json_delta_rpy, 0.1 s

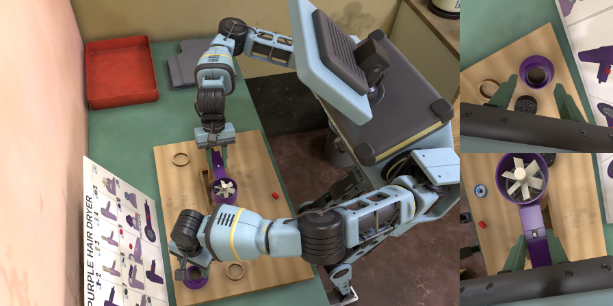R 500 -84 171, 3 33 -94, 100 -7 0, 33. L 645 177 82, 0 0 -100, 71 -70 0, 62. Base. Camera 711 700 1183, -20 -61 -76, -95 30 0

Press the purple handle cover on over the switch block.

{"right": {"position": {"x": -0.2, "y": -0.7, "z": -4.1}, "grip": 0.21}}
